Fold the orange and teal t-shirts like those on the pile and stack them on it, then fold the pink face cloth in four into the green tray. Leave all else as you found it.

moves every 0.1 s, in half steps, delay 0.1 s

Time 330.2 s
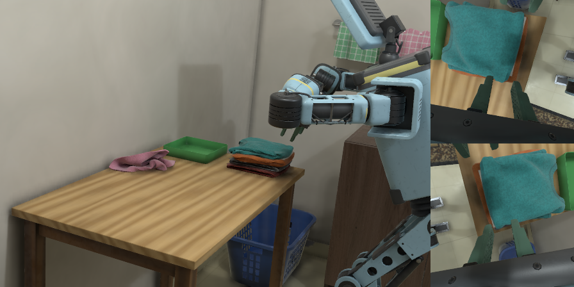C515 R588627787460592493414466538029e633586864 L578628760478591534586534463030e560584669

B510514500
B513518500
B515521500
B518524500
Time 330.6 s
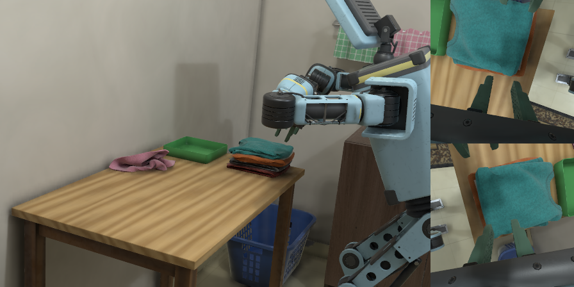C515 R581627782460592493414466538029e625586859 L571628756478591534586534463030e552584665

B520527500
B522530500
B523532500
B525534500
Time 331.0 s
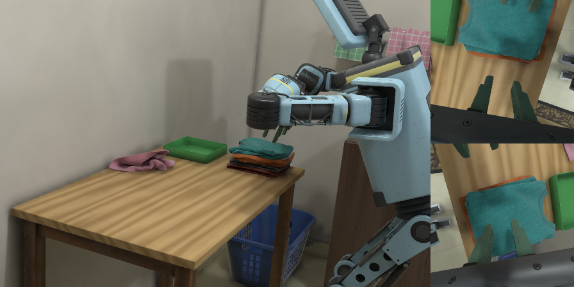C515 R568627775460592493414466538029e611586851 L557628748478591534586534463030e538584657

B526536500
B527537500
B528538500
B528538500
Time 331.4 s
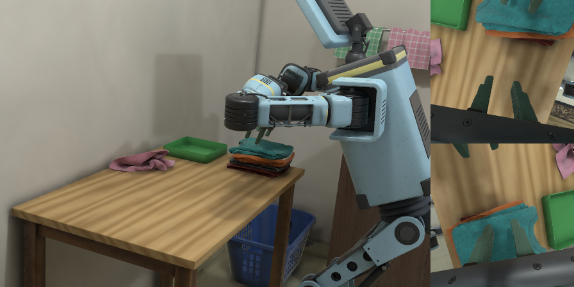C515 R551627765460592493414466538029e594586841 L541628738478591534586534463030e521584646

R500500500 B528538500
B528538500
B528538500
B527537501
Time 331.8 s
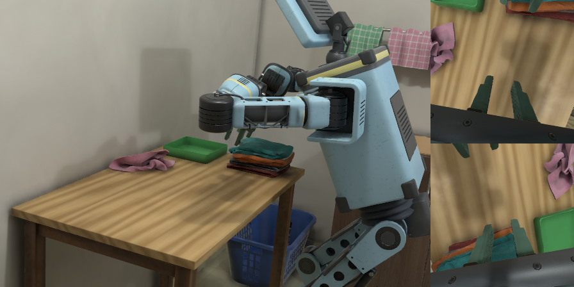C515 R533627754461592493414466538029e576586831 L523628728478591534586534463030e503584636

B526535501
B524533500
B522530500
B521528500
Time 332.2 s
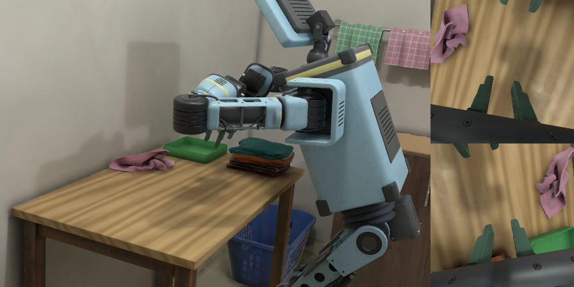C515 R517627745461592493414466537029e561586821 L506628718478591534586534463030e488584627

B519526500
B517523500
B514519500
B511515500
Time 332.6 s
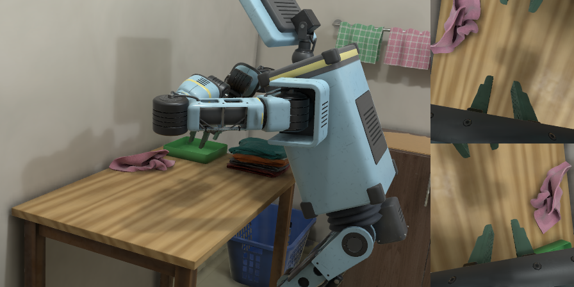C515 R505627738461592493414466537029e550586815 L495628711478591534586534463030e477584620

B509512500
B506508500
B503504500
hold
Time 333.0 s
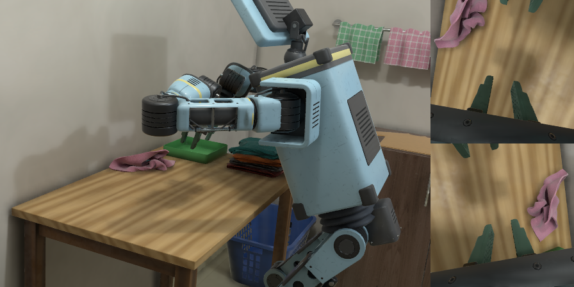C515 R500627735461592493414466537029e546586813 L490628708479591534586534463030e473584618

hold
hold
hold
hold
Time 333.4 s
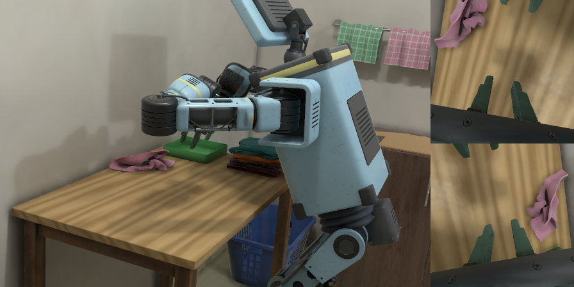C515 R500627735461592493414466537029e546586813 L490628708478591534586534463030e473584618

R490502510500504502500 L476504512500514504500
R480504520500508502500 L452510524498530508500
R476506524498510502500 L442514528498536510500
R476506522498508502500 L442512530498536510500
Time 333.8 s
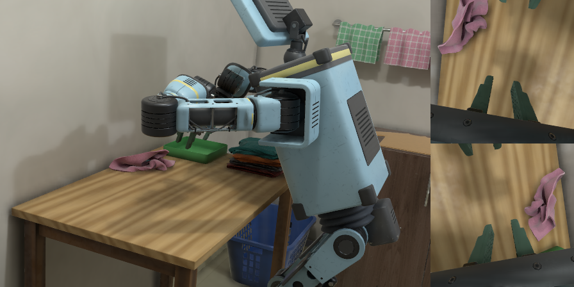C515 R497627738459591494416465541029e547587814 L483629712480591536579537451030e473585617

R476506522500508502500 L442512530498534510500
R478506524500510502500 L444512528498534510500
R478506524500510504500 L444512528498536510500
R476504522500510504500 L444510528498536510500
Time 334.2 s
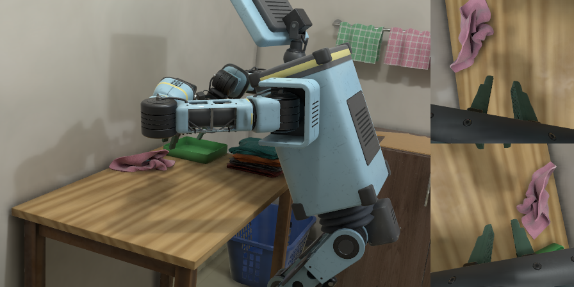C515 R492629743458590496419464547029e549588815 L471632718483590540560541432030e472587619

R476504522498508502500 L444512528498536510500e496498518
R478506522498508502500 L444512528498536510500
R478506524500510504500 L444510528498534510500
R476506524500510504500 L446510528500534510500
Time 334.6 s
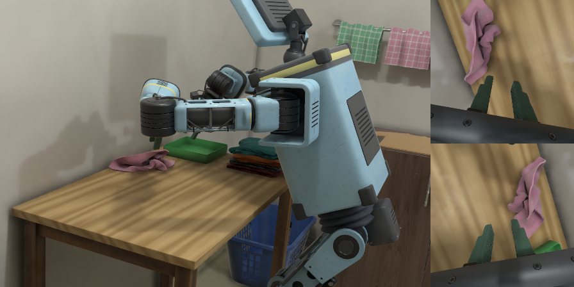C515 R487630747455589498423463552029e550589816 L458635724488590542537544418030e472587625

R476504524498508502500 L444512528500536510500
R478504524498508502500 L444512528498536510500
R478506522500510502500 L444512528498536510500
R476506522500510504500 L446512528498536510500
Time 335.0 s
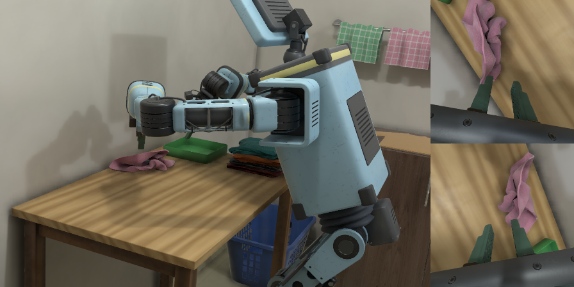C515 R482631752454589501428462558029e551590817 L446637731493589544511545411030e471589633

R476504522500508504500e502496502 L446514526498534510500
R478504524500510502500 L444512526498534510500
R478504522498510502500 L444512528498536510500
R478508520498508502500 L448514528498534510500
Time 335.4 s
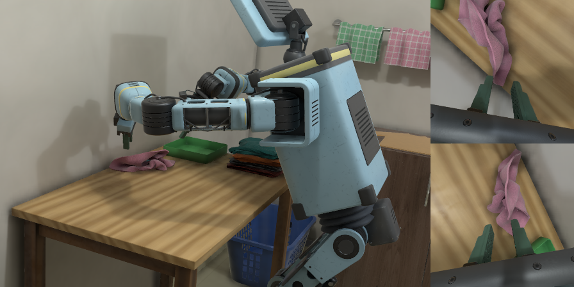C515 R477632757452588504433461563029e551590817 L434639737499590544484543411030e471590646

R478520516 L468524524500520506500
R478532506500502502500 L488534520
R478538500 L498540516500500502500
R482534502 L500538516
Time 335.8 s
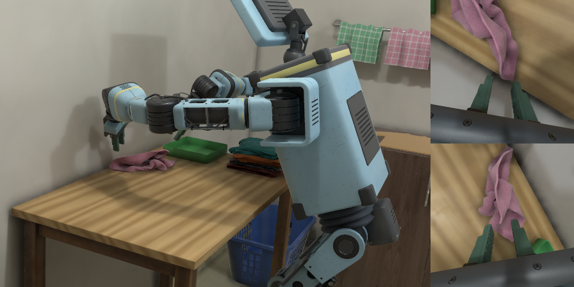C515 R472637760451587505436460565029e550593815 L428645742501590544472542414030e474593656

R490522502 L500522510
hold
L500500500
hold
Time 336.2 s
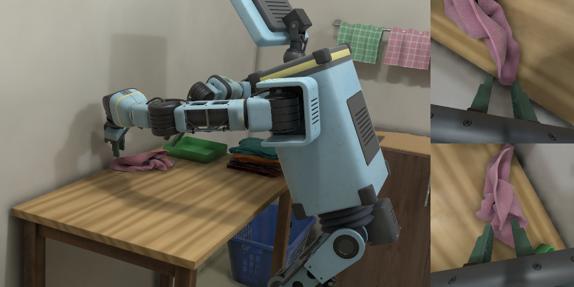C515 R470641760451587505436460565029e550595815 L429649744501590544472542414030e474594657

R498502500 L500502500
R494510502 L500510506
R492518500500500500497 L500518512500500500497
R492522500 L500522514
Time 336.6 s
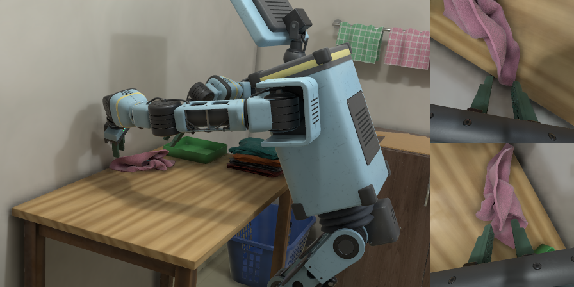C515 R469642760451587505436460565028e549596814 L429651745501590544472542414030e475595659

R490522502 L500522514
R490522502 L500522514
R490522502500500500497 L500524514500500500497
R490522502 L500524514
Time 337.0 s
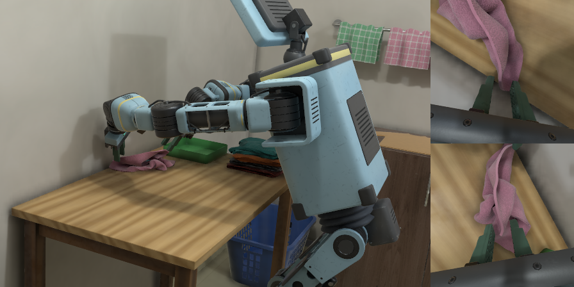C515 R467647760451587505436460566023e549598813 L429656748501590544472542414024e477598665

R492520500 L500522514
R494512500
R498504500 L500502502
hold
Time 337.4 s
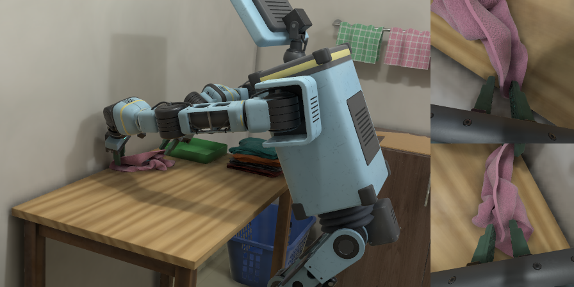C515 R465650760451587505436460566023e548600812 L428659750501590544472542414024e479599668

L500500500
R500500500500500500496 L500500500500500500496
hold
R500500500500500500497 L500500500500500500496
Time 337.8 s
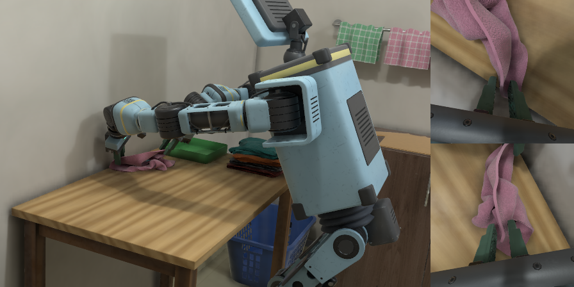C515 R465650760451587505436460566019e548600812 L428659750500590544472542414020e479599668

hold
R500500500500500500496 L500502500500500500497
R498502500
hold
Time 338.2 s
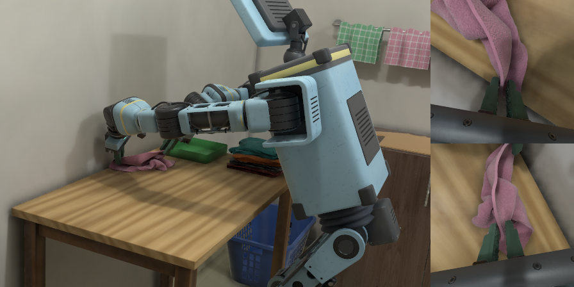C515 R465650760451587505436460566012e548600812 L428659750500590544472542414013e479599668

hold
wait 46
R500500500500500500497 L500500502500500500495
R500500500500500500505
R500500500500500500510
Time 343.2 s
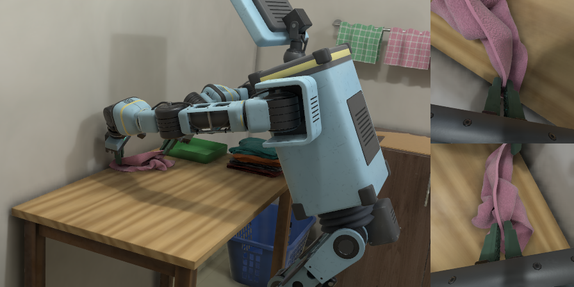C515 R465651760451587505436460566007e548600812 L428659750500590544472542414007e479599668

L500500500500500500503
R500500500500500500495 L500500500500500500495
hold
hold
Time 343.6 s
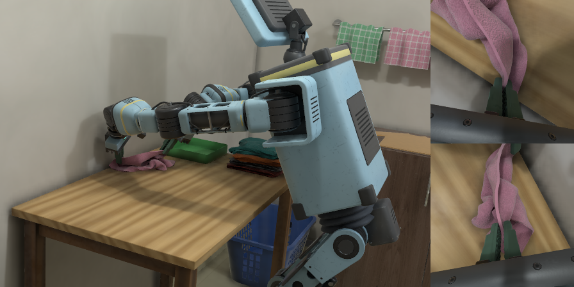C515 R465651760451587505436460566003e548600812 L428659750500590544472542414003e479599668

hold
hold
hold
R502486498500498496500 L502482494496494498500
R504472498500496492500e494474502 L506466486492488498500
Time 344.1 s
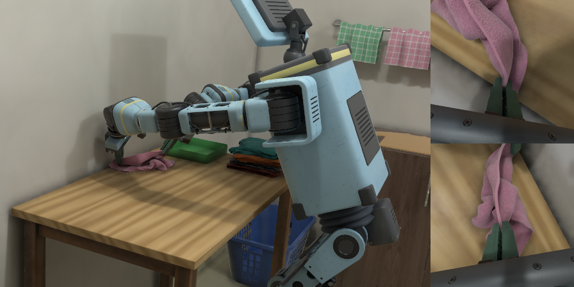C515 R465650760452588504435461565003e548599812 L429658750500590543473542413003e478598668

R504462496498494492500 L508458482490486500500
R506466494498494490500 L510462484490486498500
R506466496498496490500 L508458486490484498500
R504464496498496492500 L508458484490484498500
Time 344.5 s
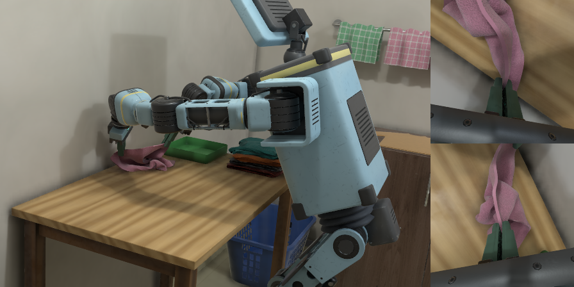C515 R467642759458591502430466563003e546594812 L431649746497593536484535408003e475592662

R506466496498494492500 L510458484492486498500
R506464494498494492500 L510458484492484498500
R508460492500496492500 L512454478492478498500
R510456490500496492500 L518448472492472496500
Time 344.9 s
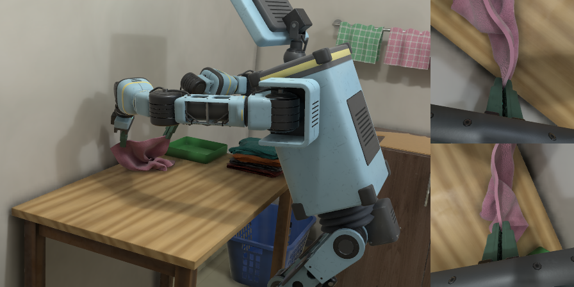C515 R468634758463593499426471561003e545589812 L433640742493595530497530405003e473586657

R510454488500494494500 L520446466494468494500
R512454488500494494500 L520444466496468496500
R512454488500494494500 L520444466494468496500
R512454488500494494500e494468496 L520444466494468496500
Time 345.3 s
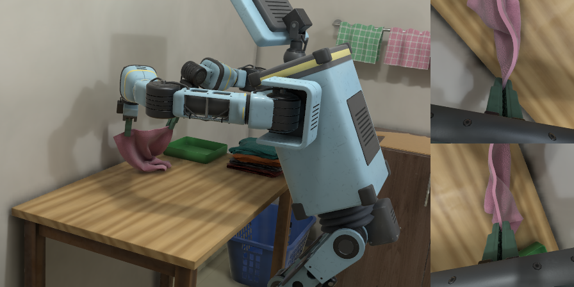C515 R471624755467595498422474557003e544584811 L437628735490597524520526405003e471579650

R512454488500494494500 L520444468494466496500e500458472
R512456488500494494500 L520444468494466494500
R512454488500494496500 L522444466494468494500
R512454490500494496500 L522446466496468496500
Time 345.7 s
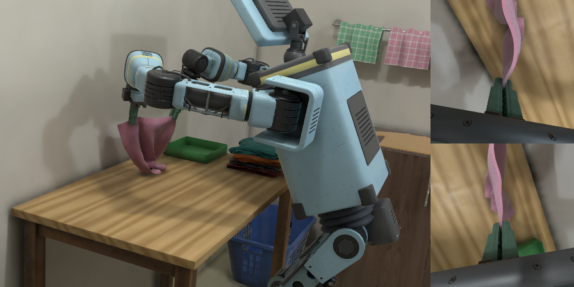C515 R474614753471596497419477554003e542578810 L442616727488598517543521412003e471570644

R510450488500494494500 L526444464496468498500
R506446486500494496500 L530444462496468500500
R506446486500492496500 L532444460496466502500
R508446486500492496500 L532446462496466502500
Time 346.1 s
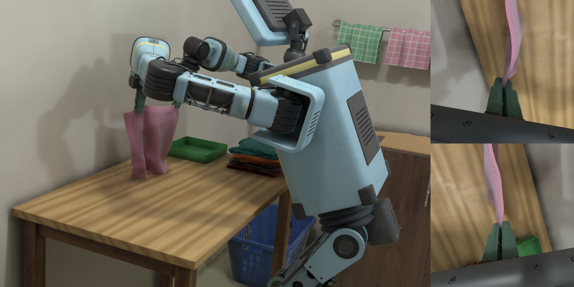C515 R475603750474597496415480549003e541572807 L448604719484598511564519425003e472563638

R506446486500494498500 L532446462496468500500
R506446486500494498500 L534446462496468500500
R506446486500492496500 L534444460496466502500
R506444486500492496500e494462482 L534444460496466502500e514456484
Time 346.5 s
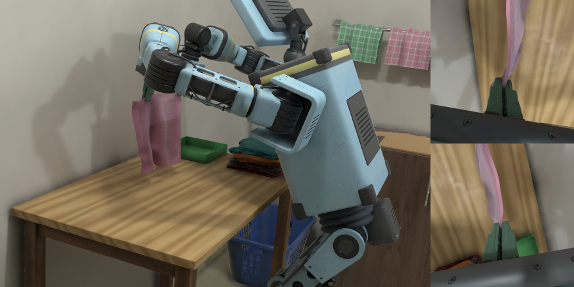C515 R477591747477597495413482545003e539566804 L455592711481598504580518442003e474556633

R508446486502492498500 L532444462496468500500e522442480
R508450486502492498500 L530448464496470500500e522446482
R504468492500496498500 L520468478498480500500e514468490
L506490492e504492494
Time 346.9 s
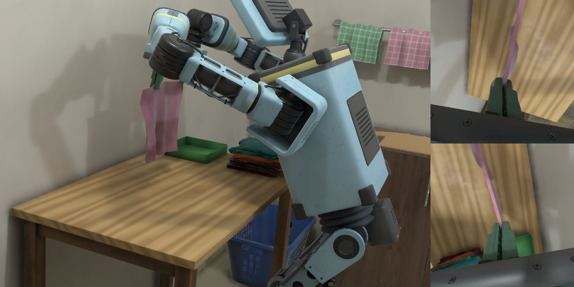C515 R479580744478597494410483540003e538559800 L461582704480598498590518459003e478546630

hold
hold
hold
hold
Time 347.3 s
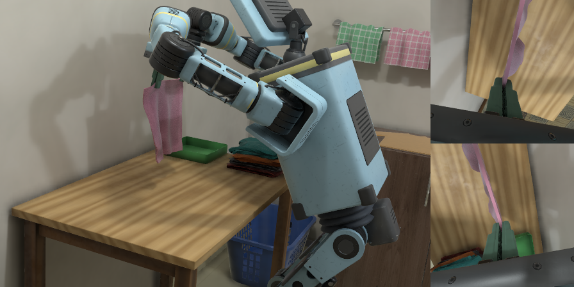C515 R478581744479597494410483541003e538559801 L461582704480598498590517460003e478546630

hold
hold
hold
hold
